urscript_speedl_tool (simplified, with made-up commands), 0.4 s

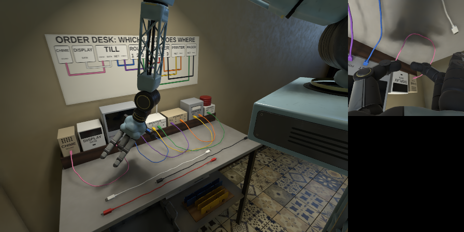R -237 429 637, -47 87 13, -31 -2 -95, 20, tips 0 -23 158, 30 119 162, 0 20 160, -30 125 157. Base. Camera 1366, -1 40 92, 100 2 0

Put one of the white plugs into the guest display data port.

speedl(in_tool([0.015, 0.099, 0.001, -0.35, 0.02, -0.58]), a=5)
rq_move(221)
set_thumb([0.000, 0.000, 0.000])
set_index([0.000, 0.005, -0.003])
set_middle([0.000, 0.000, 0.000])
set_ring([0.000, 0.000, 0.000])
set_base([0.000, 0.000, 0.000])
